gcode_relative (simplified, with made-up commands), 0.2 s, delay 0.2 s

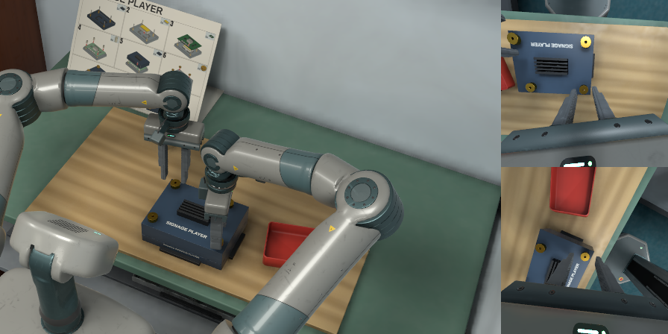R 502 -80 916, 0 0 -100, -96 -27 0, 54. L 614 89 916, -1 0 -100, -21 98 0, 38. Base. Camera -455 -482 2214, 65 23 -72, 40 -91 7

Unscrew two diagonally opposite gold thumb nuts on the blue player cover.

T2 G91 G1 X0.0 Y0.0 Z0.0 A0.1 B-0.2 C0.0 S37.7
